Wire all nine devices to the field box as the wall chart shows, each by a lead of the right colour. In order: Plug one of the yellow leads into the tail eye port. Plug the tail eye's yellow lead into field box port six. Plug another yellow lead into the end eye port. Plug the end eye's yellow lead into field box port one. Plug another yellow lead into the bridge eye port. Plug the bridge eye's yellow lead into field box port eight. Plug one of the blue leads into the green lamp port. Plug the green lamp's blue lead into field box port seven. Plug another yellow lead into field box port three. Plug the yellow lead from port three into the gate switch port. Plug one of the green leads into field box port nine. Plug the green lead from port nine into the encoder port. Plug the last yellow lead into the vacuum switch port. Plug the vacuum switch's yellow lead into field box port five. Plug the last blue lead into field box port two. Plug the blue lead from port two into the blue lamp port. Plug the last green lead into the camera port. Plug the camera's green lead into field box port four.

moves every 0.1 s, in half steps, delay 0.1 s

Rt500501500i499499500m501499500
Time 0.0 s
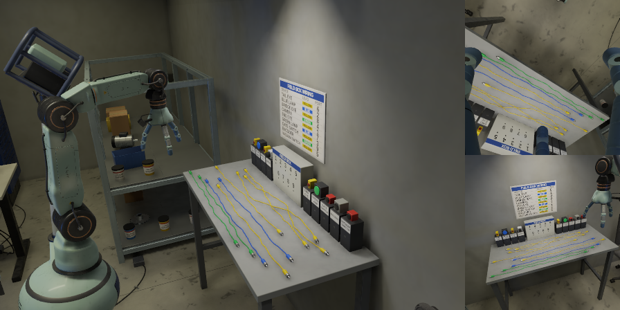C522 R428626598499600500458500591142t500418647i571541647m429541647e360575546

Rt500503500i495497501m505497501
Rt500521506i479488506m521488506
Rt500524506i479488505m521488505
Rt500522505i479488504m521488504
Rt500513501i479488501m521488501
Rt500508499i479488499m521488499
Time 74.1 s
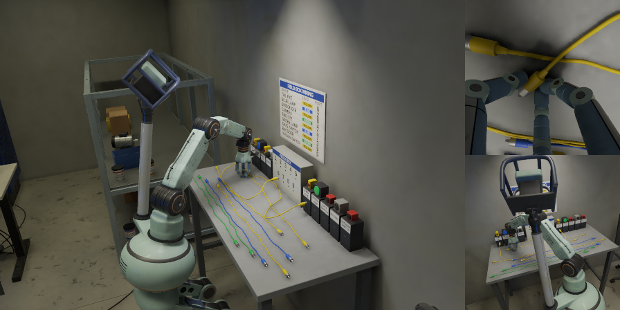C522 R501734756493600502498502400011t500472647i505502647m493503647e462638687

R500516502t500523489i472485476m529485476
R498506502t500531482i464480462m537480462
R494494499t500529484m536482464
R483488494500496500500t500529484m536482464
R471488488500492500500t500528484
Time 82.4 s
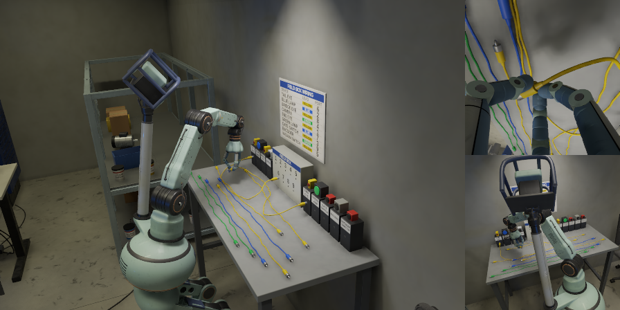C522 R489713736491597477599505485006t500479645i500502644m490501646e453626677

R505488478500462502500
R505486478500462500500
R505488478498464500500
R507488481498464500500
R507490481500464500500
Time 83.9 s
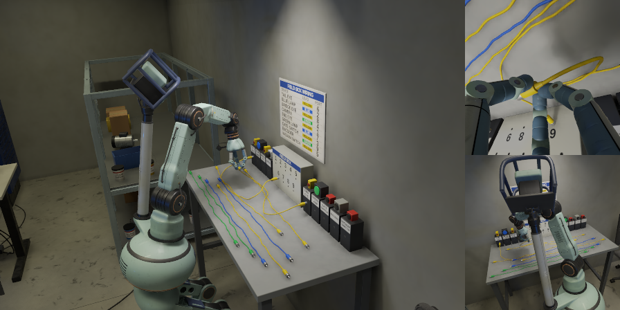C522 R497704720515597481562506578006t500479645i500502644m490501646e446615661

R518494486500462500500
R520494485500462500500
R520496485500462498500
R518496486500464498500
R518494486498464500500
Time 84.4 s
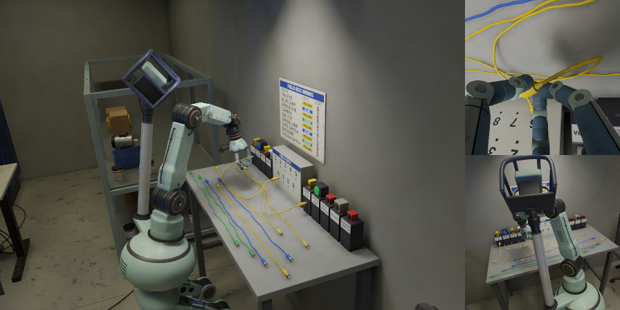C522 R503703716521597487530506595006t500479645i500502644m490501646e444613656

R520494487498462500500
R522496489500462500500
R521500491500464500500
R523502493500464500500
R527502496500462500500
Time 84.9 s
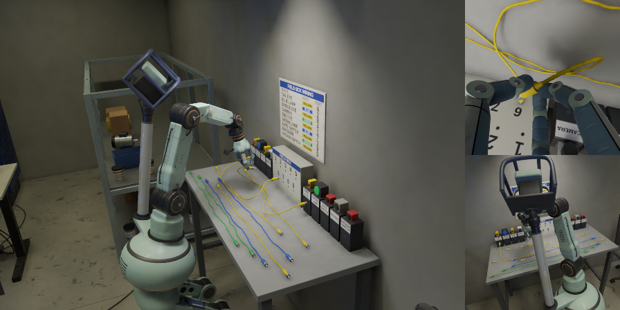C522 R508703714524597495496506600006t500479645i500502644m490501646e443612652

R527502498500462500500
R528504500500464498500
R530506502500464498500
R532506502500462500500
R536508503500466500500
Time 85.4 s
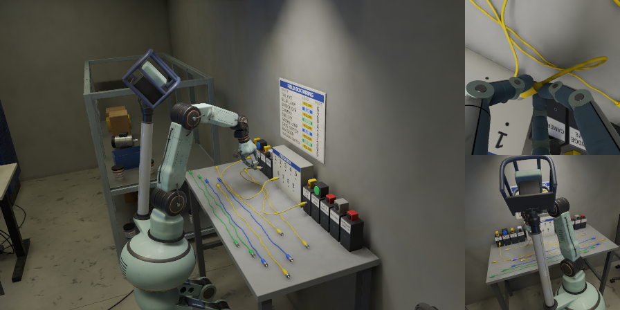C522 R516704714524597503462506592006t500479645i500502644m490501646e445613652

R539510507500472500500
R543508512498482500500
R543508514
R527506510
hold
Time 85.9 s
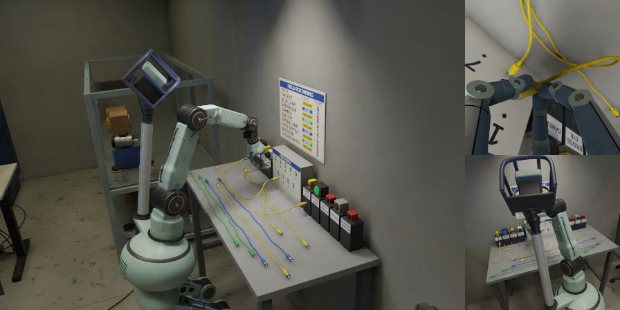C522 R527706716523597507446507584006t500479645i500502644m490501646e452616657

hold
hold
R504494503502494498500
R508488503502486498500
R510486503502482498500
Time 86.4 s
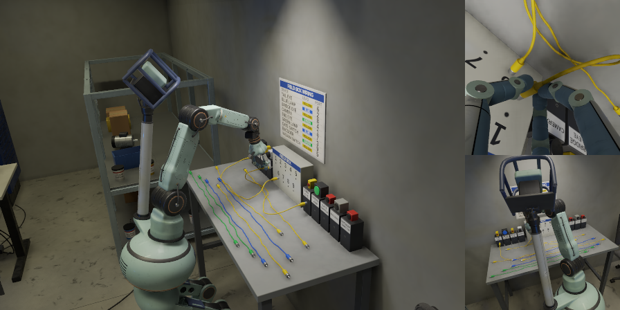C522 R528705717523597509443506582006t500479645i500502644m490501646e452616657

R511486506502482498500
R513488506502486498500
R513494506
R509498505500498500500
hold
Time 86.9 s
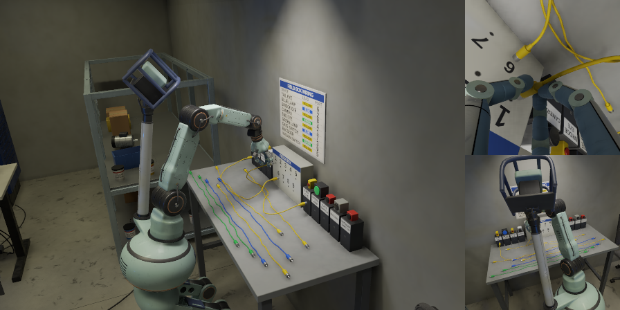C522 R531702718523596513434506575006t500479645i500502644m490501646e453617657

hold
hold
R504500501
R506500501
R508500501
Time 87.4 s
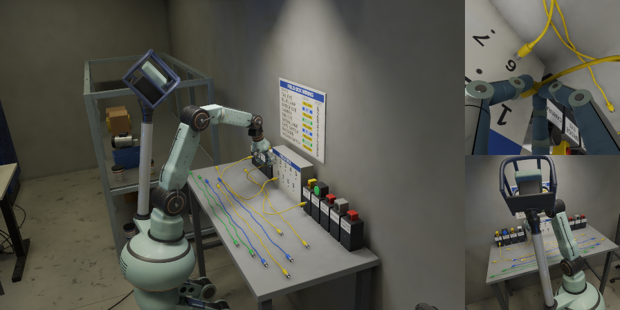C522 R532702719523596513434506575006t500479645i500502644m490501646e453617657

R510500503
R514500504
R515500506
R517500506t500522489i474483475m533484473
R519502507t500525486i471481470m535483468
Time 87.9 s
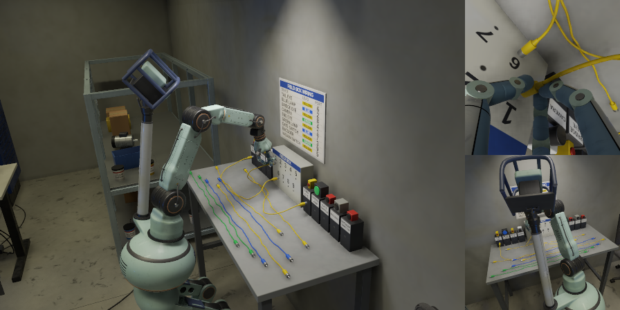C522 R534702719523597512434506575006t500480645i501503645m491502646e455619659

Rt500527484i468479466m538481464
Ri468479465
R508500503
hold
hold
R502500500
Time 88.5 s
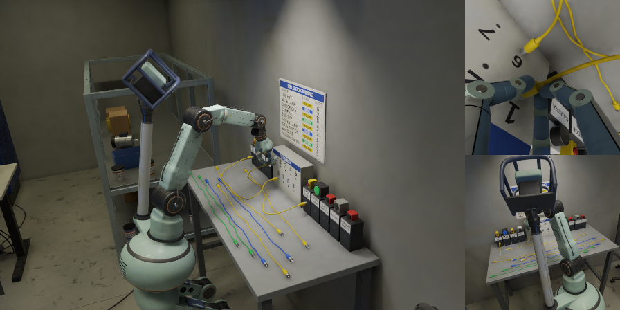C522 R535702720523597512434506575005t500481644i501503645m491502646e456619659

R498500498
R498500498
hold
hold
Rt500492499i501498498m504501498
Rt500485498i508502502m501503500
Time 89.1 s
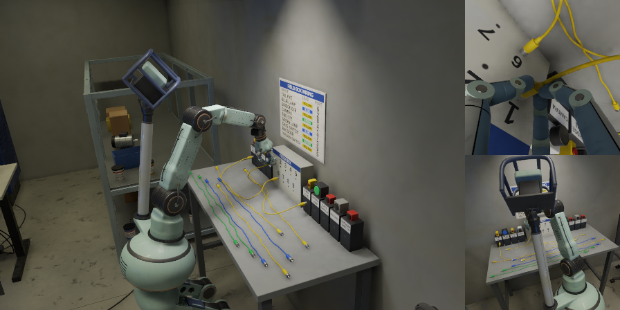C522 R535702720523596513434506575006t500479644i501503645m491502647e455618659

Ri508502502
Rt500486500
Rt500497502i504501501
Rt500502503i505500502
Rt500505502i505500502
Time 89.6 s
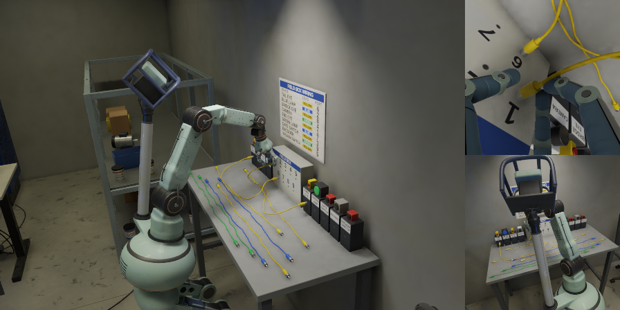C522 R535702720523596513434506575021t500464645i509505647m492505647e455618659

Ri504499501
Rt500502500i499499500
Rt500500501i498500499
Ri497500499
hold
R498498500
R492480499
R486464496500498500500
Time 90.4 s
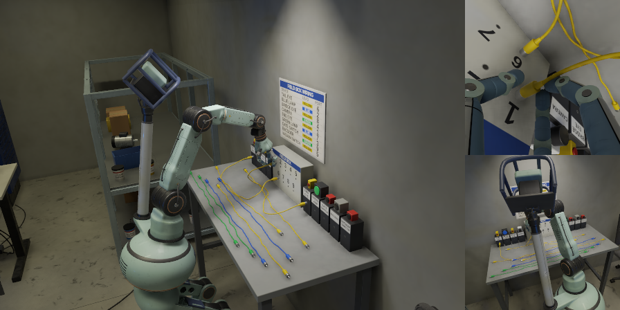C522 R534702720523596513434506575019t500467646i509505647m492505647e455618658

R472464500500488500500
R457472506500478500500t500499500
R446480511498470500500
R443484516498466500500
R446490523500464502500
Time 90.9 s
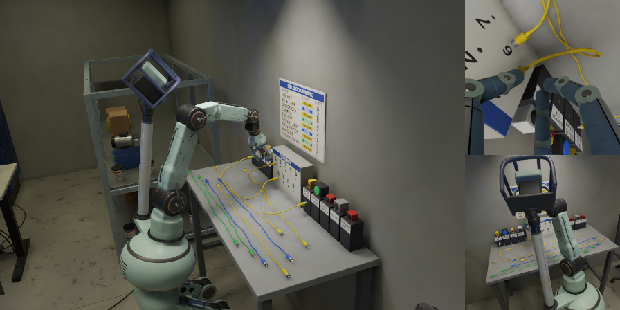C522 R524694721521596516422507562020t500466646i509505647m492505647e447614653

R455500530500464502500
R466512542500464500500
R473520551500464500500
R478526558500464502500
R482530560500464502500
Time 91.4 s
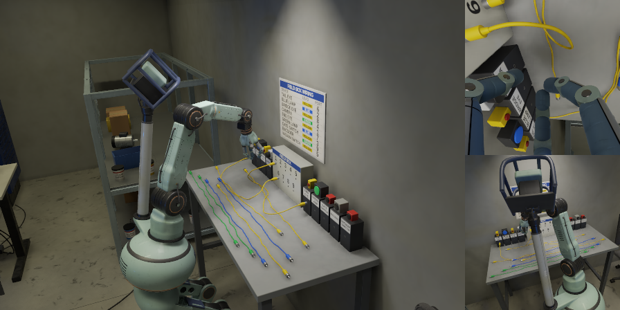C522 R514696732514597522406507532020t500466646i509505647m492505647e448615657

R486530561500466500500
R484530558500466500500
R484532558500464500500
R484534558500464500500
R484536556502464500500
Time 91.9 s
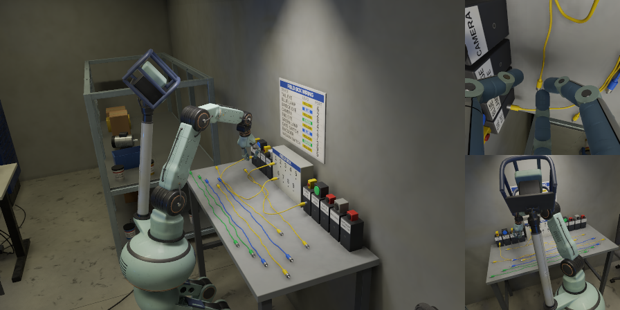C522 R509704748506597524400506499020t500466646i509505647m492505647e454622668

R485536554502464500500
R486538555500464500500
R486540555500466500500
R487542551500466500500
R486540544502468500500
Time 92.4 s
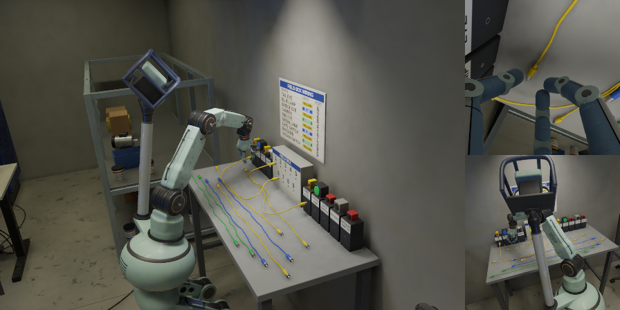C522 R505715763497597524406506466020t500466646i509505647m492505647e459631680

R489532537502476500500
R495522525500484498500
R496512512500490498500
hold
R500500500
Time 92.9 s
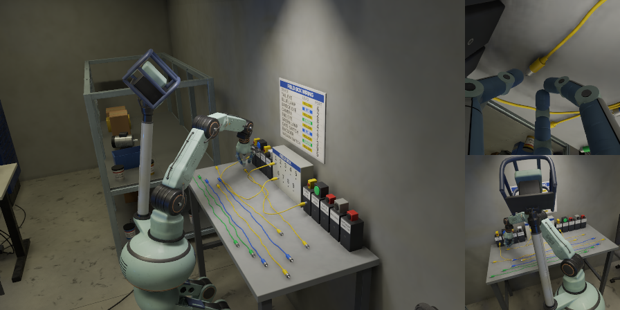C522 R503721770494597523414506450020t500466646i509505647m492505647e461636685

hold
R500502500
R500520500
R500538500500500502500
R500550500
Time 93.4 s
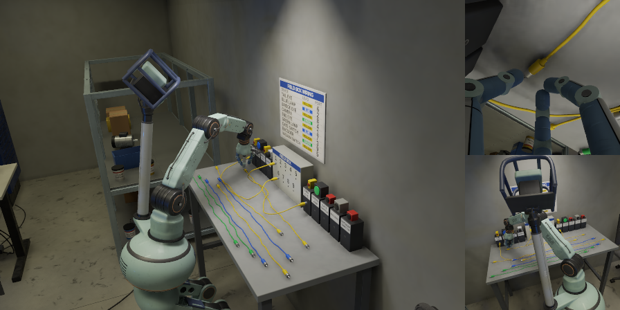C522 R502725770493597523414506450020t500466646i509505647m492505647e462637686

R498552500
R498544502
R500532502
R500518500
Ri505502503
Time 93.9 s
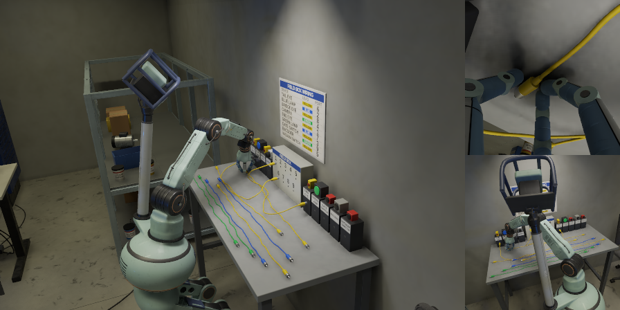C522 R502734770493597524413506450017t500466646i505503644m491505646e463640688

Ri508504505
Ri511506506m501501501
Rt500504500i499500502m504498500
hold
Rt500504500i499499502m505498500
Rt500504500i499500501
Rt500504500m505498499
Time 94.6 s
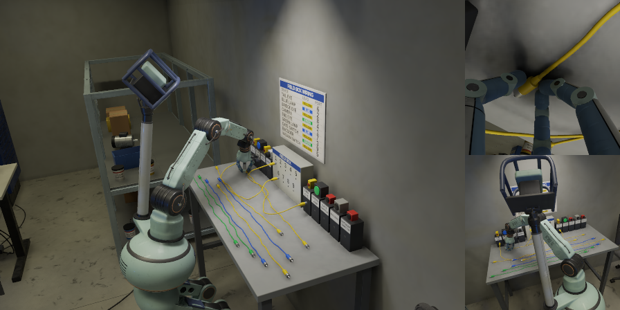C522 R502734770493597524413506450013t500471646i504502646m492504647e463640688

Rt500504500
Rt500501500i500501500m503499498
Rt500512495i486493490m518491488
Rt500523489i473485477m531483474
Rt500530483i466481465m538480462
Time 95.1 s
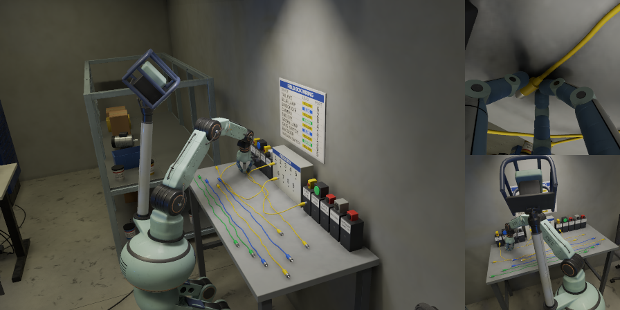C522 R502734770493597524413506450008t500476646i504501645m493502646e463640688

Rm537481464
hold
Rt500527485
R502504500
R502486500
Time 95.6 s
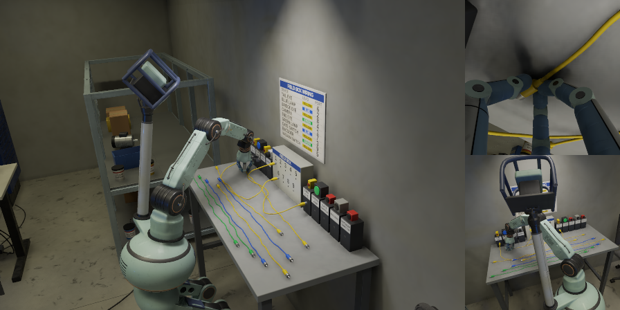C522 R502734770493597524413506450005t500477645i503500644m493500645e463640688

R500462498
R495444495t500524488i470484472m534484470
R491444491500504500500t500518491i475487479m528487477
R489460490500516500500
R489476488500528500500
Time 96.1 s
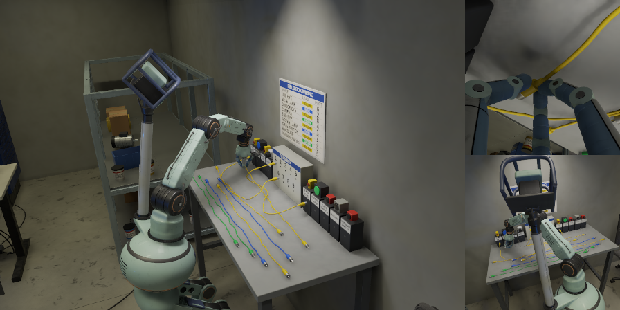C522 R501723769494597524412506453006t500477645i503500645m493501646e460634684

R486482486500534500500
R484482484500534502500t500519491i474486478m529486476
R482484481498536502500t500523488i471485473m533484471
R482486481498536500500t500525487i468483469m535483467
R482486481500534500500t500527485i467482466m537482464
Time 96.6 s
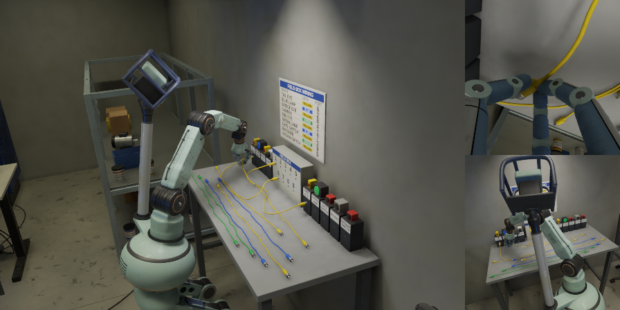C522 R497719765501597524402505483006t500477645i503500645m494500646e455627678

R482484481500534500500
R483486479500536500500t500524487i470484471m534484469
R484486482500536500500t500521490i472486476m531486474
R488490484500536500500t500511495i473491479m530490477
R492494485498536502500t500514493i470489475m533489473
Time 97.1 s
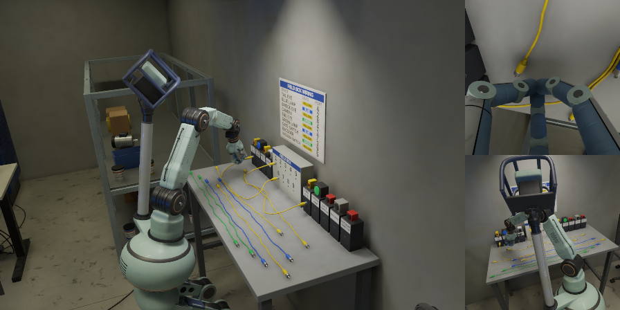C522 R493715760510597523402506517002t500486641i503496643m494496645e450622673

R496496485498534502500t500494505i500506503m502506502
R502500488500534500500t500495505
R505504491500534500500t500497504m503505501
R505504495500522500500t500502501
Rt500505500
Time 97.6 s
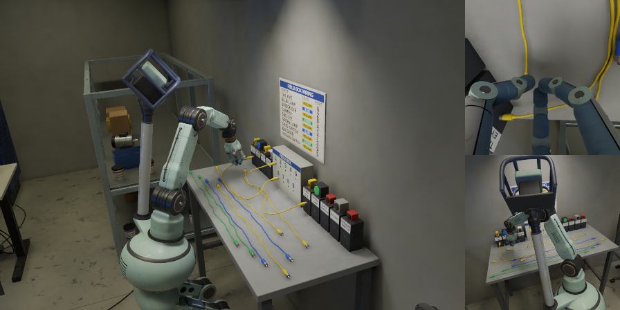C522 R493715756516597519412505547005t500481647i506501647m493502648e449621672

Rt500505500
Rt500500501i502503499m500502498
Rt500484500i503504499m499503498
Rt500485500
Rt500485499i501502500
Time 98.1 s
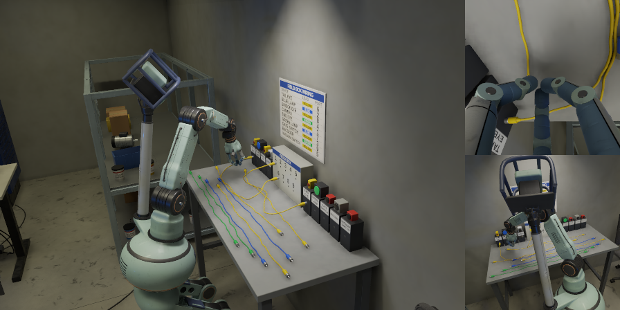C522 R493715756516597518412506548011t500477647i508504646m492504647e449621672

Rt500492500
hold
hold
hold
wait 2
R498488500500508500500
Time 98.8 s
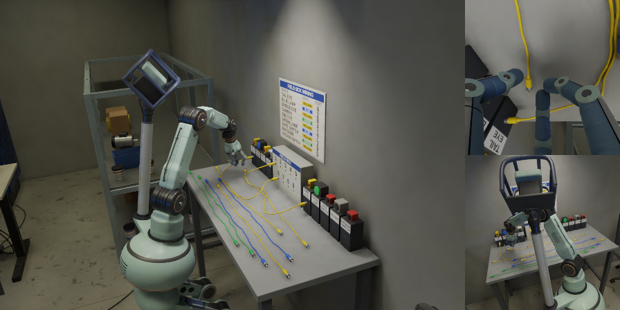C522 R493715756516597518412506548019t500466647i508505646m492505646e449621672

R494472497500516500500
R490458497500524500500
R488448496500530500500
R488444498500532500500
R488440496500534500500
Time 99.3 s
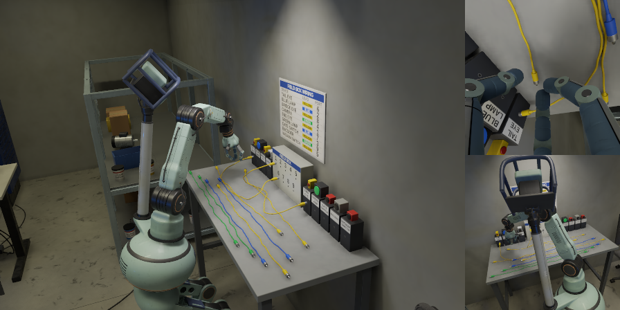C522 R491703755520597514426506567019t500466647i508505646m492505646e446619669

R486442496500534500500
R488446496498532502500
R490456499498524502500
R494470499500518500500
R496486497
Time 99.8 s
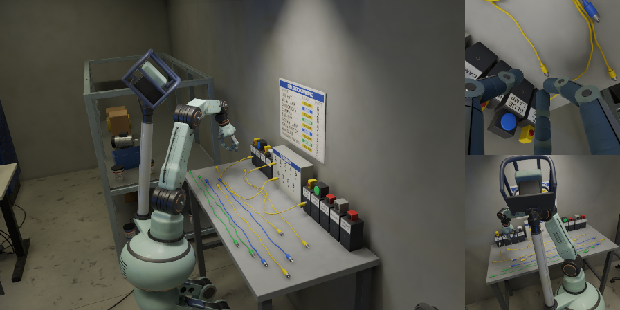C522 R488690755523597508445506583019t500466647i508505646m492505646e443618669

hold
R500500500
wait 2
R503506505500492500500
R505512507500484500500
R509520509500474500500
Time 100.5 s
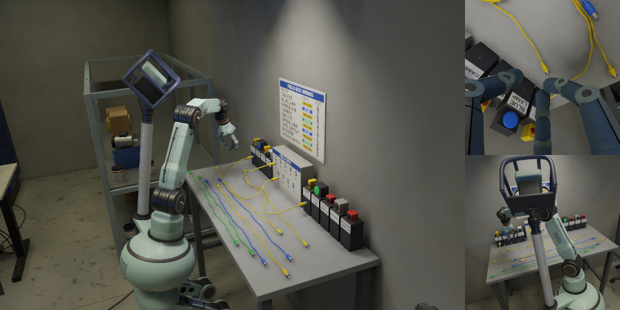C522 R489691755522597510441506581020t500466647i508505646m492505646e444618669

R511524512500468500500
R513526512500464500500
R513528512500462500500
R513528512500462500500
R515526512500462498500
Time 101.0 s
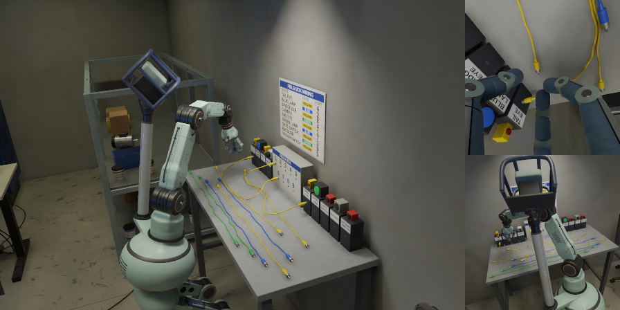C522 R492698759518597516418506557020t500466647i508505646m492505646e446619671

R512526514500464500500
R512528514500464500500
R514526514500464500500
R513526512500464500500
R513528512500462500500
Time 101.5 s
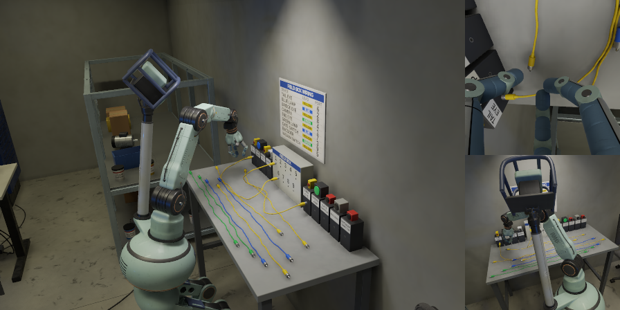C522 R495705762511597521403506525020t500466647i508505646m492505646e450623674

R513526512502462500500
R512528514502464500500
R514526514500464498500
R512528514500462498500
R512526514500462500500
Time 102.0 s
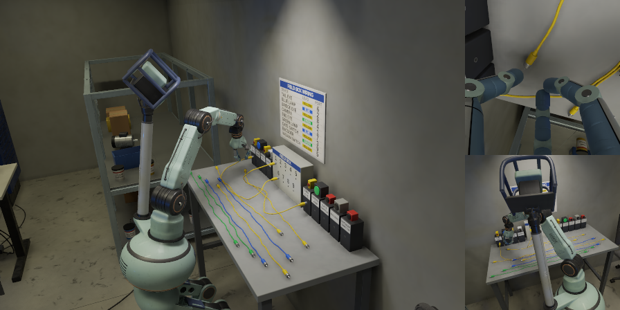C522 R498713766503597524401506490019t500466647i508505646m492505646e455627679

R513526512500464500500
R513528512500464500500
R512526514500464500500
R513526512500466500500
R511520510500474500500
